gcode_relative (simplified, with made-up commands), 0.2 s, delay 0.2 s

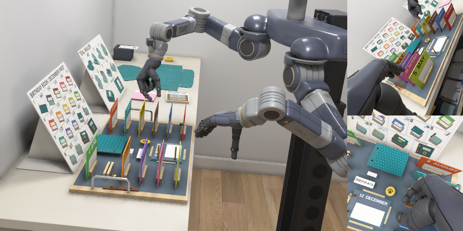R 472 -159 194, -34 47 -82, 80 -32 -51, 10, tips 15 29 125, 15 65 125, 6 43 74, -10 40 66, -21 39 60. L 374 328 206, 14 -22 -97, -54 80 -26, 96, tips 15 12 123, 21 -106 124, 4 -106 125, -13 -107 122, -28 -104 102. Base. Camera 835 1600 763, -23 -91 -34, -97 22 7

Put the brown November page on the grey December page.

T1 G91 G1 X-9.8 Y-30.6 Z-12.1 A0.4 B-7.8 C0.1 S9.3
